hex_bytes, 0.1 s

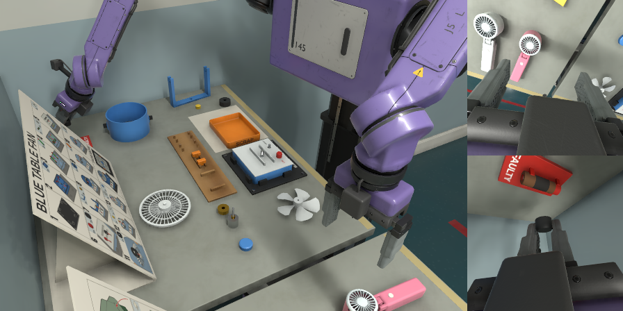R -474 571 910, -58 78 22, -37 -1 -93, 20. L 192 461 393, 0 100 0, -64 0 77, 94. Base. Camera 668, 0 61 79, 100 0 0

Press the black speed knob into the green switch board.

8B27A17378E180A908FFF800800800800800800000800800800
